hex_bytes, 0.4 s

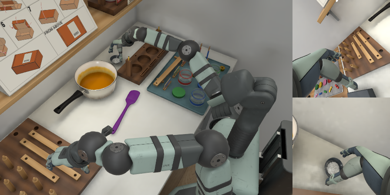R -129 925 1089, -19 97 -16, -63 1 78, 80, tips 13 -7 104, 20 86 105, 5 85 105, -9 34 55. L -193 720 358, 0 100 0, 96 0 -28, 81, tips 13 10 103, 18 -89 104, 3 -89 105, -11 -90 102. Base. Camera 971, 3 76 65, 100 -3 0

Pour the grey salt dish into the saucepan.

7BC80591E8008008000208008008008008008008008008008008008008017FF801800800800000800800800800800800800800800800800800800800800
